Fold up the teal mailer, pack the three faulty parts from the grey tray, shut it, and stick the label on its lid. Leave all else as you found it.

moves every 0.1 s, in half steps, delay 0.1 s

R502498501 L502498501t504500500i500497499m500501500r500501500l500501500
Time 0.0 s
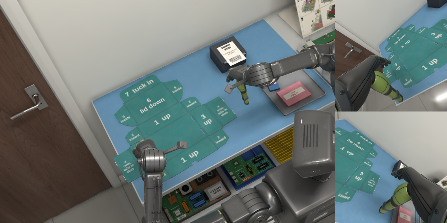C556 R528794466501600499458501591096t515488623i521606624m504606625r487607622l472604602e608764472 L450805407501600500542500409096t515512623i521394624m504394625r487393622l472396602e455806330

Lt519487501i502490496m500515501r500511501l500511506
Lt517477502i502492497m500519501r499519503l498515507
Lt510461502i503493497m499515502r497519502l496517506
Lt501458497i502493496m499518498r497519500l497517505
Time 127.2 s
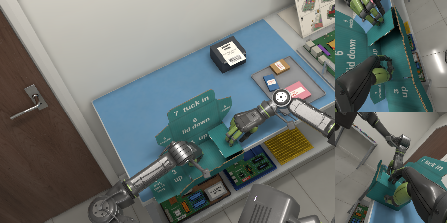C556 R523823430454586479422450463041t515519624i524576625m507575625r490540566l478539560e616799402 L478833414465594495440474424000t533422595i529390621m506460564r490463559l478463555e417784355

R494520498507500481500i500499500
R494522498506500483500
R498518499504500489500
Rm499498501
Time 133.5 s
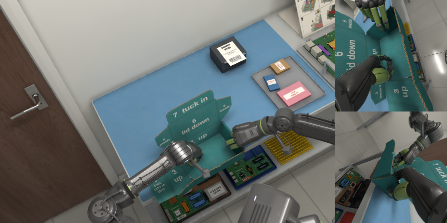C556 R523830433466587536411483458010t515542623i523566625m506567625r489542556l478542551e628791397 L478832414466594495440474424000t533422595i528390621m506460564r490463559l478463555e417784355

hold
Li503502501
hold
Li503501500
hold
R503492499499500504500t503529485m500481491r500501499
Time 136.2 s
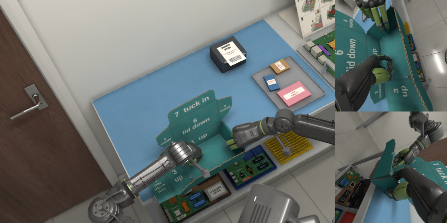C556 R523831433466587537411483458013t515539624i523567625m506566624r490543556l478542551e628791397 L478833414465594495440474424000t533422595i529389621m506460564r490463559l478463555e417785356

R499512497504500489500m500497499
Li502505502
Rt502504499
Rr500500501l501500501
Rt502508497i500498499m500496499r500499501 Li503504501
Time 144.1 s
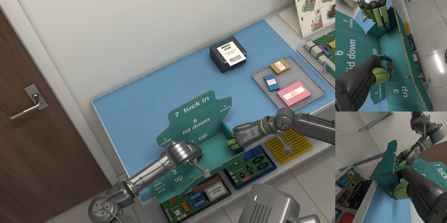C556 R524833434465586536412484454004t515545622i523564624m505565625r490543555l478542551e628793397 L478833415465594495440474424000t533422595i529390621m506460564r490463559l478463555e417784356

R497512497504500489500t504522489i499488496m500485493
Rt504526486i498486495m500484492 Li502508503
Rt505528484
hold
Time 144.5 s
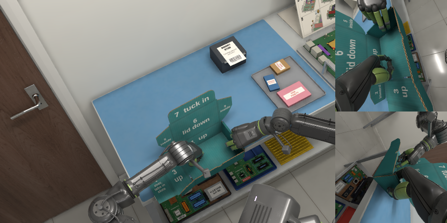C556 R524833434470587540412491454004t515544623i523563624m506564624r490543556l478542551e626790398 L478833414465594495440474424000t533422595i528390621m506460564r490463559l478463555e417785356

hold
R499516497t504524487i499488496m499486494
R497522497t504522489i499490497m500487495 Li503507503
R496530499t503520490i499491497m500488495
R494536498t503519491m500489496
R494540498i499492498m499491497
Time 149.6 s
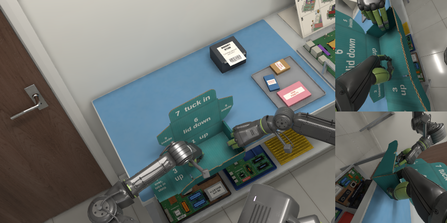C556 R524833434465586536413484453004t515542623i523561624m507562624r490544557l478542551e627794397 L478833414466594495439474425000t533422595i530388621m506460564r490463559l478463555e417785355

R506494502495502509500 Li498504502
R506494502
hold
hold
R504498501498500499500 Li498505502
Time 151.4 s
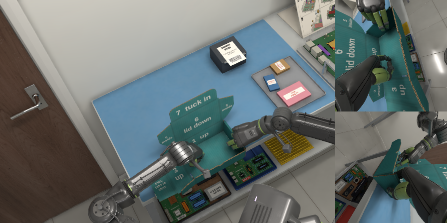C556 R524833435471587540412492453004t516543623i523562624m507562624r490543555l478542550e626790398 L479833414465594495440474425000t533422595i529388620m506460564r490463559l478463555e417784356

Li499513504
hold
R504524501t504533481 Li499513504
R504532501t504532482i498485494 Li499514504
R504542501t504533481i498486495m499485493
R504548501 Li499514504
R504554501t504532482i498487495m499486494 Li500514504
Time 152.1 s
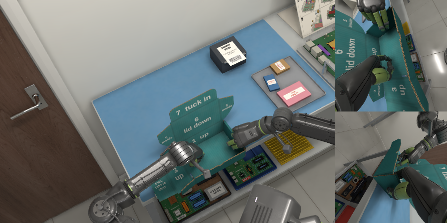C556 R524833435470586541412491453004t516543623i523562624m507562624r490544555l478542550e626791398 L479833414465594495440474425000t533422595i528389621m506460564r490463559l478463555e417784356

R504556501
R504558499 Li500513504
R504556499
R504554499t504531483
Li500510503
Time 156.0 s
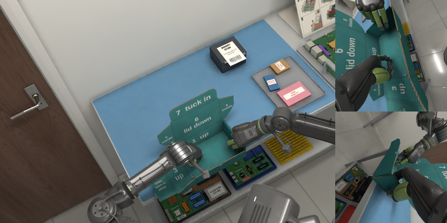C556 R525832434472587540411492455012t516536624i523563625m507564625r491544554l478542551e626790398 L478833414465594495439473425000t533422595i529392622m506460564r490463559l478463555e417784355

Ri500497499
Li499492497
Rm500498499
Ri500498499
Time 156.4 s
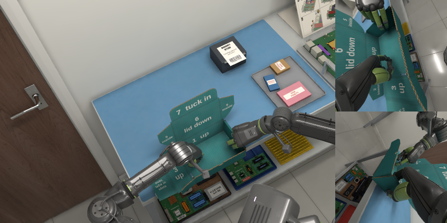C556 R525832435472587540411492455011t516536624i523561625m506562625r491544554l478542551e626790398 L478833414465594495439473425000t533422595i529391622m506460564r490463559l478463555e417784355

R501500503m500499499 Li500492497
Li500492496
hold
Rm501500500 Li501498499
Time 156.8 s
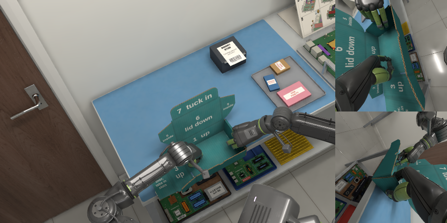C556 R525832435472587540411492455011t516535624i523561624m506562624r491544554l478542551e626790398 L478833414465594495440473425000t533422595i528385620m506460564r490463559l478463555e417784355

Ri500499500m501501500 Li501497498
Li501499498
Ri500499499m500501500 Li501503500
Ri499499499 Li501503499
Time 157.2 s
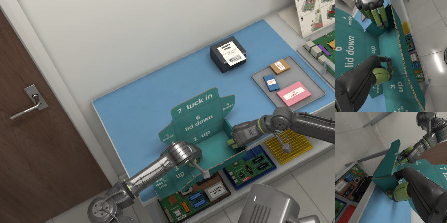C556 R525832435472587540411492455012t516535624i523562624m507562624r491544554l478542551e626790398 L478833414465594495440473425000t533422595i528386621m506460564r490463559l478463555e417784355

Li501503499
R500504500497500501500 Li501504498
R500512500496502505500i500499500 Li502500497
R500516500497502508500t501501499 Li502505500
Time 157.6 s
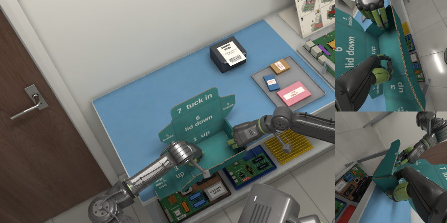C556 R525832435472588539411491455012t516535624i523562624m507563624r491544554l478542551e626791398 L478833414465594495440473425000t533422595i528386618m506460564r490463559l478463555e417784356

R503518499497502508500 Li502502501
R503522499496500505500t501502499 Li502503503
R503522499r499500500 Li502504503
R503522499496500499500t501503500 Li502505503
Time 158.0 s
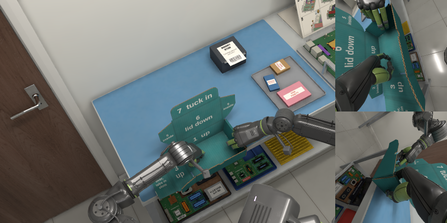C556 R524833435467586539411485456014t516534624i523563624m507563624r491544554l478542551e628793397 L478833414465593494440473425000t533422595i529385617m506460564r490463559l478463555e417784356

Rt501504499 Li502506503
R503524499r500499500 Li502506504
Rt501505499 Li502507504
Li502507504
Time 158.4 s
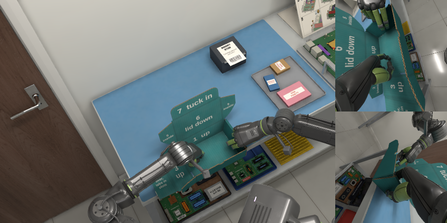C556 R524833435466586538411485457014t516534624i523563624m507563624r490544554l478542551e628794397 L478833414465593495440473424000t533422595i529385618m506460564r490463559l478463555e417784356

Li502508503
Rt501506499i501498500 Li502507503
Li502508503
hold
R503522499t499500500i500503501m500498502r500496512l501497509 Li502509503
R503518499t499499500 Li502510504
R503516499t499501499i499500500m500501500 Li502511504
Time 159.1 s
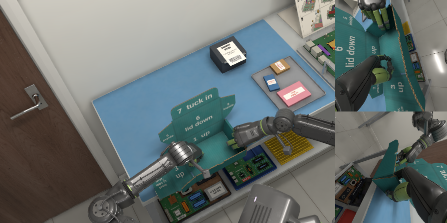C556 R524833435467586538411485457014t516534624i524563625m507563625r490542556l478541552e628793397 L478833414465594495440474424000t533422595i529386620m506460564r490463559l478463555e417784356

R498514499t501517494i499491497m499493496r500501504l501501501 Li502511504
R496514501t504532486i498482494m499484492r500502500l501501498 Li502511504
R496512501t506538478i497477491m499479489r500501498 Li501512503
Rr500501498l501500497 Li501512503
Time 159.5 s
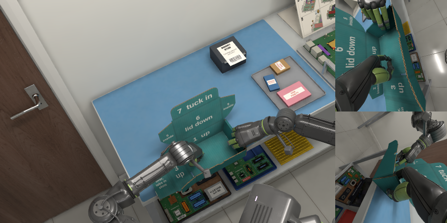C556 R525833435466586538411484457010t515539623i524564625m506564625r490540561l479539558e628794397 L479833414465594495440474424000t533422595i529388621m506460564r490463559l478463555e417784356

R496510499t505537478i497484493m498485492r500501498
Ri497486494m497486493r499501498l500500498
R494508498r499501498l500500498 Li502512504
Rr499501498l500500498
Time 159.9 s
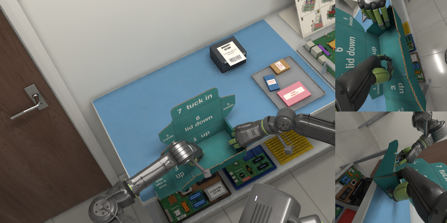C556 R525833435467586538411485457003t515540623i524558624m506559623r490543559l479539555e628793397 L479833414465594495440474424000t533422595i529389620m506460564r490463559l478463555e417784356

hold
Rr500500498l500501498 Li501513504
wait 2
R494506498
Rl500501499 Li501514504
hold
Li501514505
hold
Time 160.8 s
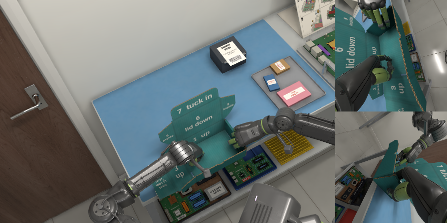C556 R525833435467587537411485457003t515540623i524558624m505559623r490545558l478541552e628793397 L479833415465594495440474424000t533422595i529389621m506460564r490463559l478463555e417784356

hold
R494510498 Li501513504
R494516498 Li502512504
R494522498t506537477i497485494m500486494
R494528498 Li502512503
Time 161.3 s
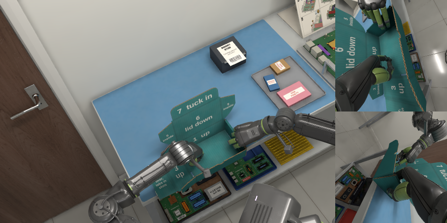C556 R525833435467587538411485457003t515540623i524558624m505559623r490545558l478541551e628793397 L479833415465594495440474424000t533422595i529389622m506460564r490463559l478463555e417784356

R494532498499500497500t506536479i497484493m499485492 Li501513503
R494538498500500494500
R492540497501500492500 Li501513503
R492542499500500489500 Li501513503
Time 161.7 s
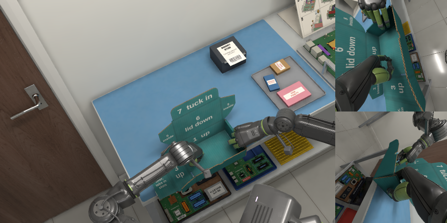C556 R525833435468586539411486457003t515540622i524558624m504559624r490545557l478541551e628793397 L479833414465594495441474424000t533422595i529390622m506460564r490463559l478463555e417784356

R492544499500498487500
R494546500500498487500
R494546498500500487500
R492548497500500487500
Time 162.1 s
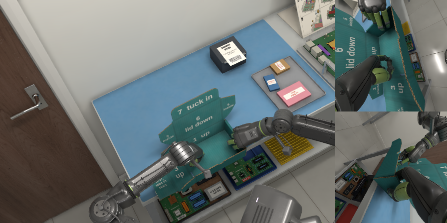C556 R525833435472586542410492456003t515540622i524558624m504559623r490544556l478541551e626792398 L479833414465593495440474424000t533422595i528393622m506460564r490463559l478463555e417784356

R492548499500498489500
hold
Li502510503
hold
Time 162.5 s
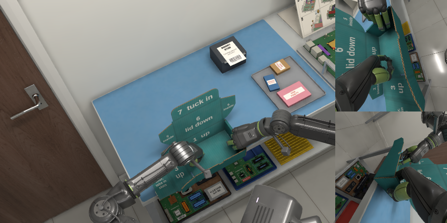C556 R525834435475586544410497456003t514540623i524558624m504559623r490544556l478541551e625790399 L479833414465593495440473424000t533422595i528393622m506460564r490463559l478463555e417784356

Li502509503
Li502508502
hold
R496540501t503520492i498492497m501492497r500499500 Li502507502
R496526499t500501500i500499500m500499500r500500501 L492520497
R497512501t500498500i500502500m500502500r500500501 L492522497
R499496502t501497500i501504500m499504500r500500501 Li501506502
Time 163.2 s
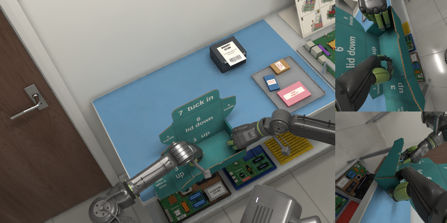C556 R525834435476587543410497456004t514540623i523558624m504559623r490544556l478541551e625790399 L479833414465594495440474424000t533422595i529392622m506460564r490463559l478463555e417784356

R499480502t501489500i500510501m500511501r500499502l500499501
R497464501t501487500i500512501m501511501r500498505l501497503 Li500505502
R498458499t500490501i500507501m502506502r500498504l501498505 Li499504501
R499458497t500496501i500501500m502500501r500498506l501499503 Li499503501
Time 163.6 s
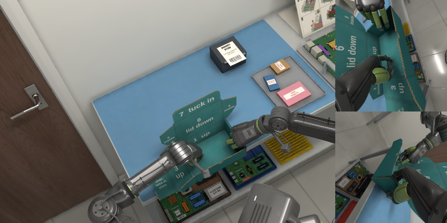C556 R525830435477588542410498456024t515529623i524567625m504568624r490543558l478540552e625788399 L479833414466594495440474424000t533422595i530393622m506460564r490463559l478463555e417784355

R501458498492500497500r500500503l500500502
R503458499480500497500i500499500m501499500r500500502l500500502 Li499503501
R504460499471498498500r500500502 Li499502501
R505462498469498498500l501500502
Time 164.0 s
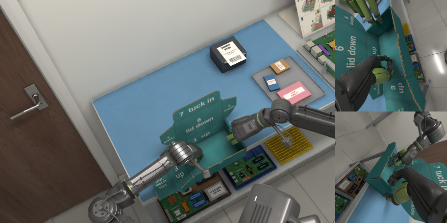C556 R525822434478590539410497456029t515525624i524569625m506569625r490541563l478539556e624785400 L479833414466594495440474425000t533422595i529393622m506460564r490463559l478463555e417784356

R511468506471502503500 Li499501501
R522478523477510511500r500499501l500500502e510502495 Li500500501
R532488537479516518500r500499501e524512487
R535492540480518521500e524516487
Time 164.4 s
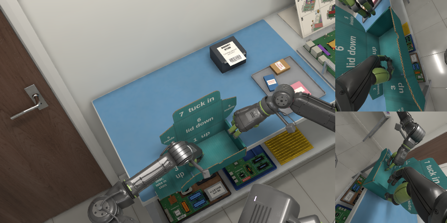C556 R527814434477596518410486458029t515525624i524569625m506569625r490541565l479539558e623784401 L479833414466594495439474425000t533422595i529392622m506460564r490463559l478463555e417785355

R533494539482518521500e522522486
R532494537483520519500e519522488 Li499500500
R530492536483520519500e517518489
R530492536482518521500e514516490 Li499499499
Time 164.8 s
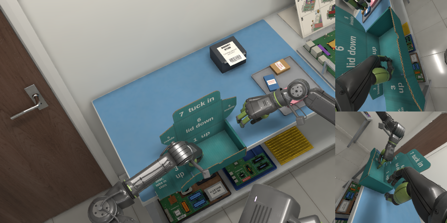C556 R535812443463592508409465477029t515525624i524569625m506569625r490540566l478539559e627788398 L479833414466594495439474425000t533422595i529393623m506460564r490463559l478463555e417785355

R530492536482518521500
R527494537483518519500 Li500499499
R511490548487518519500 Li500498499
R482488568493516519500 Li500497499
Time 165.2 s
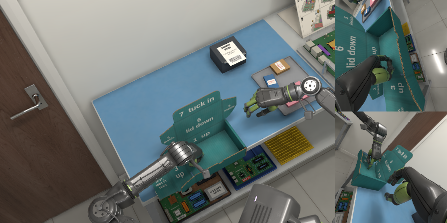C556 R541810451449586502414449495029t515525624i524569625m506569625r490540566l478539559e630792396 L479833414466594495439474425000t533422595i528392622m506460564r490463559l478463555e417785355

R463488580500516519500 Li500497499
R459488585502516518500
R451490555502512513500e447502524 Li500497499
R432496500e475502510
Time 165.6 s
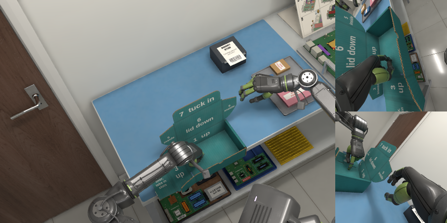C556 R536807467438578507422437507029t515525624i524569625m506569625r490540566l478539559e619795401 L479833414466594495439474425000t533422595i529392622m506460564r490463559l478463555e417785355

R446498462502500501500e508504496
R491498454501496498500
R525498458500492500500
R533500461500490500500
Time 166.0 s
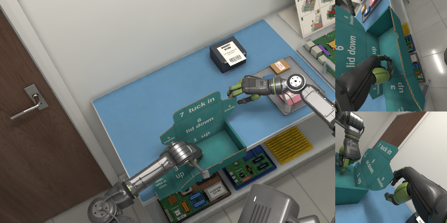C556 R526806463436577507424436507029t515525624i524569625m506569625r490540566l478539559e619795401 L478833414466594495439474425000t533422595i529391621m506460564r490463559l478463555e417785355

R525504458500486500500 Li500497499
R516506455500480500500
R504506453500476500500
R493506453500478500500
